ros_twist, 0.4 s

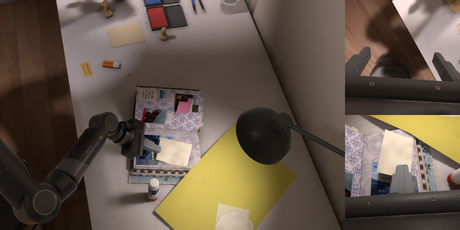R 384 -644 843, 36 -65 -68, -88 -48 0, 0. L 662 9 1000, 12 4 -99, 15 -99 -2, 110. Camera -114 -905 2083, 44 20 -87, 52 -85 7

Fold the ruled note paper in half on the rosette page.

right_twist: {linear: {x: -0.014, y: -0.050, z: -0.083}, angular: {x: 0.00, y: 0.00, z: 0.00}}
right_gripper: {position: 0.000}
left_twist: {linear: {x: -0.001, y: 0.000, z: 0.000}, angular: {x: 0.00, y: 0.00, z: 0.00}}
left_gripper: {position: 0.110}
